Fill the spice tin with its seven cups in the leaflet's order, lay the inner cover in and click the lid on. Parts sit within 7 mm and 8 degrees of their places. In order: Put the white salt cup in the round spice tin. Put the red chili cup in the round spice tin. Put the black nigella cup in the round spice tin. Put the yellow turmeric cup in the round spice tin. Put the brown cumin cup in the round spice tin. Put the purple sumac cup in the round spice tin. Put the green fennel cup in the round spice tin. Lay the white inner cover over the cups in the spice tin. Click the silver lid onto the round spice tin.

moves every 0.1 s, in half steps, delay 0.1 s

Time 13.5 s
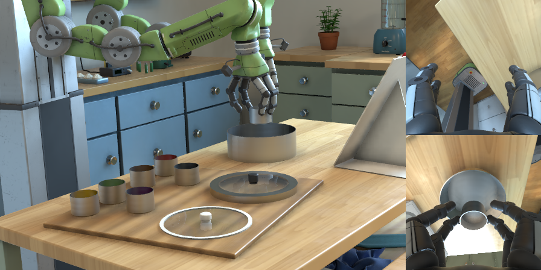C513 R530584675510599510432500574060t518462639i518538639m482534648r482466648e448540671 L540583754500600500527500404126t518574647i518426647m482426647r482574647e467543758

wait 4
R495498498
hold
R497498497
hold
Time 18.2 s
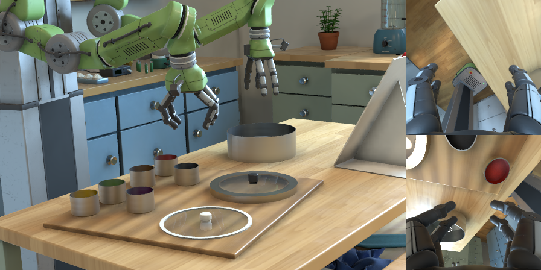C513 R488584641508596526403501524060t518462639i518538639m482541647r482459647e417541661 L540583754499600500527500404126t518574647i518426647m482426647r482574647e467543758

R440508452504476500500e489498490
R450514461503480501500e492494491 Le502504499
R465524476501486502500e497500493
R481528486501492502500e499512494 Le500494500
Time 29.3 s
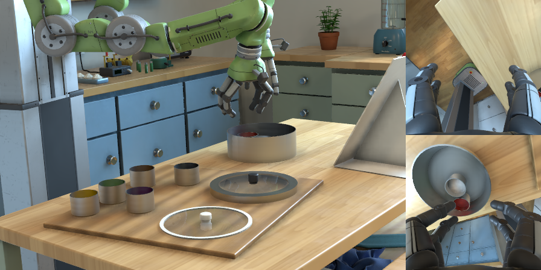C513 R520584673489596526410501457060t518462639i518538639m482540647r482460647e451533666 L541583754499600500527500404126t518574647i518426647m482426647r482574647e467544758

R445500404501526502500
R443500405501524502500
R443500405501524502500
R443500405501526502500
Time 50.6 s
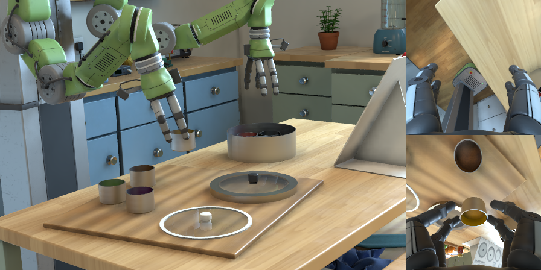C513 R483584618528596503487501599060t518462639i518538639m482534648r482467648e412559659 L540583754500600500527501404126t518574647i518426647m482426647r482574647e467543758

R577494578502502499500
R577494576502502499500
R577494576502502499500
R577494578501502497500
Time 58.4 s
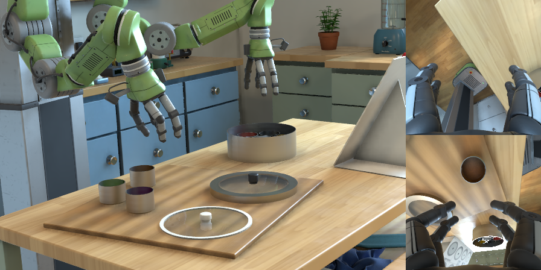C513 R471584617526595517446500584060t518462639i518538639m482539647r482461647e408555660 L540583754500600500527500404126t518574647i518426647m482426647r482574647e467543758

R444512467500490500500
R461522480
R478528490499496503500
R489526496499498503500
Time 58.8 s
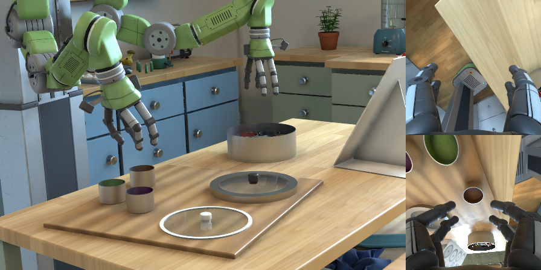C513 R459587610526595519440500580060t518462639i518538639m482539647r482461647e405553660 L540583754500600500527500404126t518574647i518426647m482426647r482574647e467543758

R496518500
R498510501
R498504501
hold
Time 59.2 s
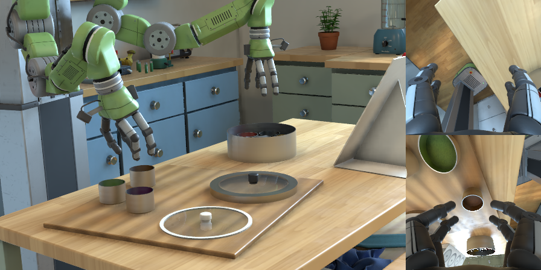C513 R458591609524595519440500580060t518462639i518538639m482539647r482461647e405555660 L540583754500600500527500404126t518574647i518426647m482426647r482574647e467543758

R498500501
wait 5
R499500503
hold
hold
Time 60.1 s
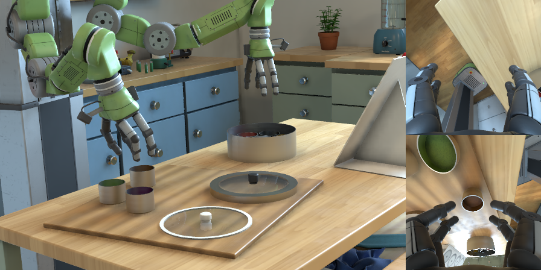C513 R458592609524595519440500580060t518462639i518538639m482539647r482461647e405555660 L540583754500600500527500404126t518574647i518426647m482426647r482574647e467543758

hold
R500514500
R500530500
R500538500
R498540501
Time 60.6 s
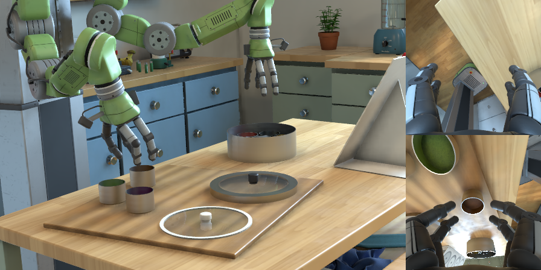C513 R458595609524595519440499580060t518462639i518538639m482539647r482461647e405557661 L540583754500600500527500404126t518574647i518426647m482426647r482574647e467543758

R498534501
R498522501
R498510501
R496504502
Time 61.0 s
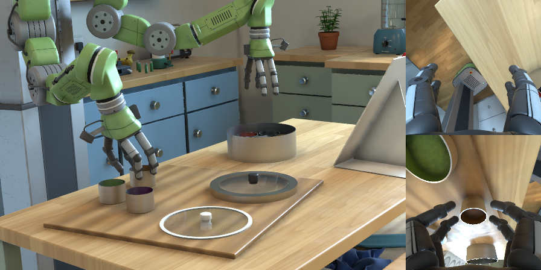C513 R459603609524595519440499580060t518462639i518538639m482539647r482461647e404560661 L540583754500600500527500404126t518574647i518426647m482426647r482574647e467543758

hold
R498500501
Re496476506
hold
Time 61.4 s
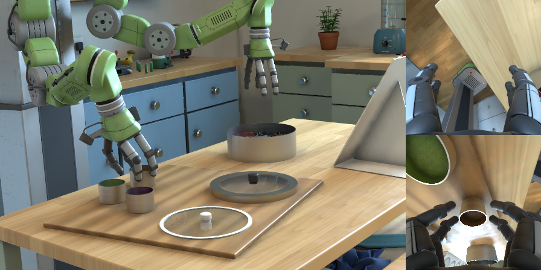C513 R458603609524595519440500580060t518462639i518538639m482539647r482461647e404560662 L540583754500600500527500404126t518574647i518426647m482426647r482574647e467543758

hold
Re498486505
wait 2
Rm500492500r500509500
Rm500491500
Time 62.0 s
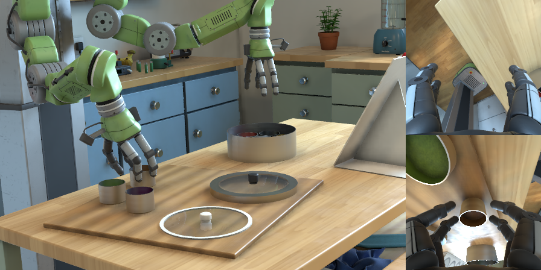C513 R458603609524595519440500580060t518462639i518538639m482539647r482461647e404559662 L540583754500600500527500404126t518574647i518426647m482426647r482574647e467543758

Rm500491500r500509500
Rm500492500r500510499
Rm500492500r500510499
Rm500491500
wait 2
Re498486505
Re498488505
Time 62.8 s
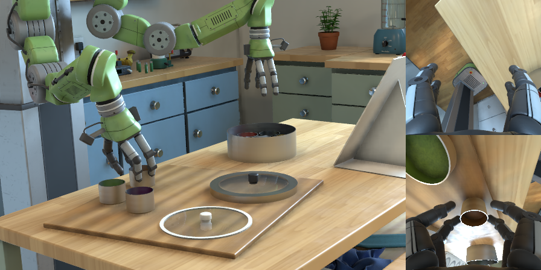C513 R458603609524595519440500580060t518462639i518538639m482534648r482468648e404559662 L540583754500600500527500404126t518574647i518426647m482426647r482574647e467543758

Re499488503
hold
hold
R499482503
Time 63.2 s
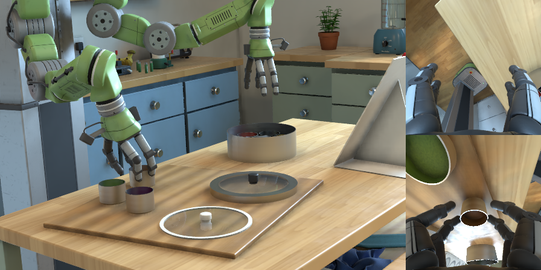C513 R458603609524595519440499580060t518462639i518538639m482534648r482468648e404557662 L540583754500600500527500404126t518574647i518426647m482426647r482574647e467543758

R499462503
R498442501
R498430501
R498438501
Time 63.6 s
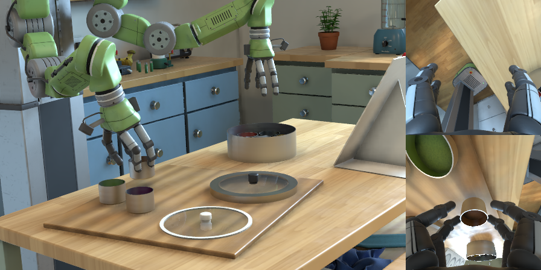C513 R458598610524595519440500580060t518462639i518538639m482534648r482468648e404555662 L540583754500600500527500404126t518574647i518426647m482426647r482574647e467543758

R498456501
R500478500
hold
hold
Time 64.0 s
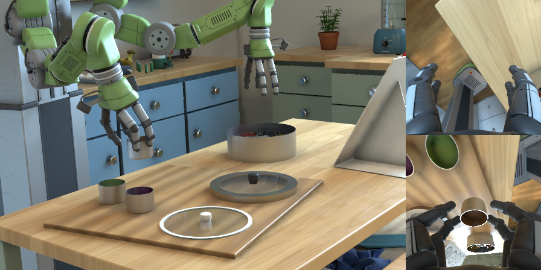C513 R458586610524595519440500580060t518462639i518538639m482534648r482468648e405550660 L540583754500600500527500404126t518574647i518426647m482426647r482574647e467543758

hold
R509498507500506500500
R523496514500514500500
R542496521500522500500
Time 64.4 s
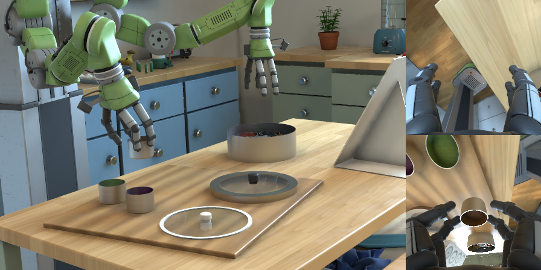C513 R459586610525595518441499581060t518462639i518538639m482534648r482468648e405550660 L540583754500600500527500404126t518574647i518426647m482426647r482574647e467543758

R556496528500528500500
R565494533500532500500
R566494537499536498500
R565494539499536498500
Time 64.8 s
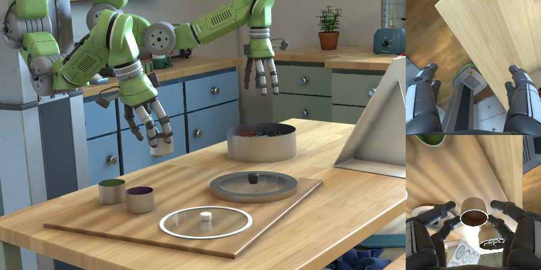C513 R471586615527595513458499591060t518462639i518538639m482534648r482468648e407555661 L540583754500600500527500404126t518574647i518426647m482426647r482574647e467543758

R562494543500536500500
R560494544500536500500
R561494545500536500500
R559494546500534500500
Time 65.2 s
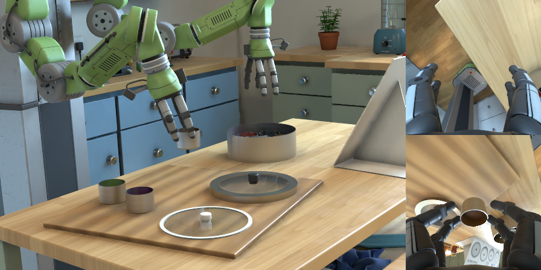C513 R486585624529596505485500599060t518462639i518538639m482534648r482468648e412559662 L540583754500600500527500404126t518574647i518426647m482426647r482574647e467543758

R558494547499536498500
R557494547499536498500
R556494550502534499500
R556494550502534499500
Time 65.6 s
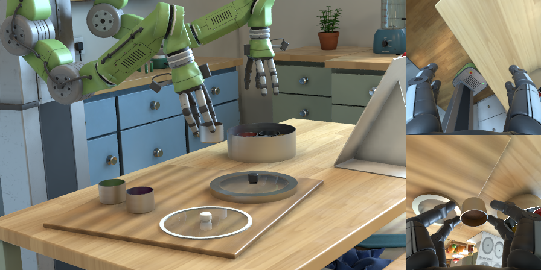C513 R499584634529596496512501599060t518462639i518538639m482534648r482468648e418560663 L540583754500600500527500404126t518574647i518426647m482426647r482574647e467543758

R556494550500536500500
R557494551500536500500
R555494552502536499500
R555494550502534499500
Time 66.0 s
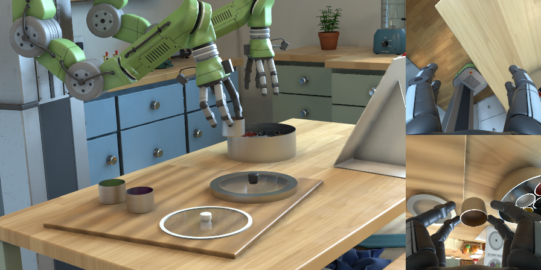C513 R512583644526596489538501593060t518462639i518538639m482534648r482468648e429558665 L540583754500600500527500404126t518574647i518426647m482426647r482574647e467543758

R554494553501534497500
R554494553499536498500
R553494551500534500500
R549494548502532499500
